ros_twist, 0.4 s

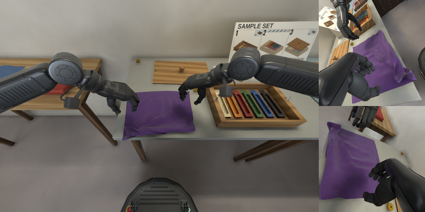R 479 -129 88, 0 1 -100, 47 89 1, 40, tips 15 19 125, 21 74 126, 4 74 126, -12 75 122, -28 77 109. L 427 132 88, 0 -1 -100, -19 98 -1, 41, tips 15 -19 124, 21 -74 125, 4 -75 126, -13 -75 122, -27 -76 109. Base. Head 0 43. Camera 160 0 468, 60 0 -80, 0 -100 0

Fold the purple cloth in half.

right_twist: {linear: {x: 0.208, y: -0.005, z: -0.010}, angular: {x: -0.01, y: 0.01, z: 0.86}}
right_gripper: {position: 0.040}
right_thumb: {thumb_x: 0.000, thumb_y: 0.000, thumb_z: 0.000}
right_index: {index_x: 0.000, index_y: 0.000, index_z: 0.000}
right_middle: {middle_x: 0.000, middle_y: 0.000, middle_z: 0.000}
right_ring: {ring_x: 0.000, ring_y: 0.000, ring_z: 0.000}
right_little: {little_x: 0.000, little_y: 0.000, little_z: 0.000}
left_twist: {linear: {x: 0.225, y: 0.024, z: -0.008}, angular: {x: 0.01, y: 0.00, z: -0.23}}
left_gripper: {position: 0.041}
left_thumb: {thumb_x: 0.000, thumb_y: 0.000, thumb_z: 0.000}
left_index: {index_x: 0.000, index_y: 0.000, index_z: 0.000}
left_middle: {middle_x: 0.000, middle_y: 0.000, middle_z: 0.000}
left_ring: {ring_x: 0.000, ring_y: 0.000, ring_z: 0.000}
left_little: {little_x: 0.000, little_y: 0.000, little_z: 0.000}
cmd_vel: {linear: {x: 0.000, y: 0.000}, angular: {z: 0.000}}
head: {pan: 0.00, tilt: 0.00}
